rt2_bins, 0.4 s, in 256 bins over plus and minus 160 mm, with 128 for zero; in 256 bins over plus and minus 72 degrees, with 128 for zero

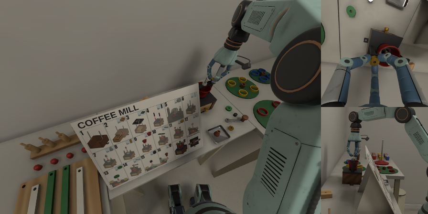R 519 -54 176, -5 12 -99, -13 98 12, 18, tips 0 -18 146, 16 8 146, -14 9 146. Camera 52 209 557, 61 0 -79, -1 -100 0

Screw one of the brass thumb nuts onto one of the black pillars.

0 128 128 128 121 135 44 249 128 128 128 127 129 128 128 127 128
